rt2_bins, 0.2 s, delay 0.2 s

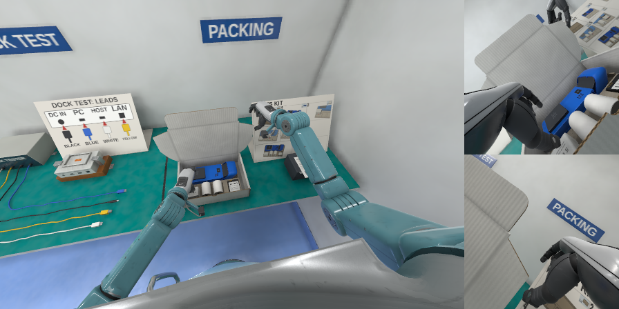R 634 -218 235, 50 20 -84, 84 13 53, 43, tips 15 7 125, 15 86 125, 6 44 74. L 476 77 85, 46 -10 -88, -86 19 -47, 43, tips 15 -7 125, 15 -86 125, 6 -44 74. Base. Head -12 50. Camera 114 -15 657, 63 -13 -77, -20 -98 0

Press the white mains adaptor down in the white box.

0 128 128 128 128 128 128 141 128 128 128 128 128 128 128 128 128 128 129 125 128 128 128 140 128 128 128 128 128 128 128 128 128 128 128 128 128 128
